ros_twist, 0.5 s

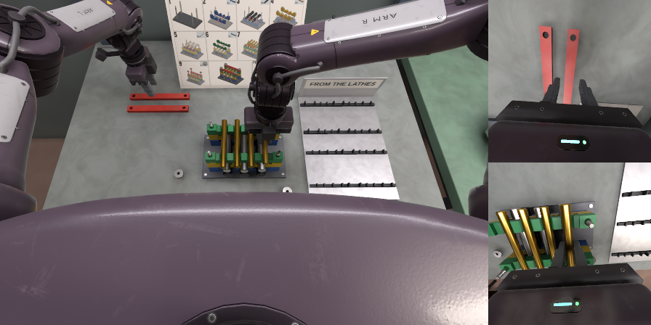R 407 -56 113, 0 0 -100, 1 -100 0, 15. L 638 314 50, 0 0 -100, 100 1 0, 38. Base. Head 0 68. Camera 115 1 670, 37 0 -93, 0 -100 0

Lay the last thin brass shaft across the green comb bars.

right_twist: {linear: {x: -0.002, y: 0.000, z: -0.016}, angular: {x: 0.00, y: 0.00, z: 0.00}}
right_gripper: {position: 0.000}
left_twist: {linear: {x: -0.001, y: -0.002, z: -0.026}, angular: {x: 0.00, y: 0.00, z: 0.00}}
left_gripper: {position: 0.038}
cmd_vel: {linear: {x: 0.000, y: 0.000}, angular: {z: 0.000}}
head: {pan: 0.00, tilt: 0.00}
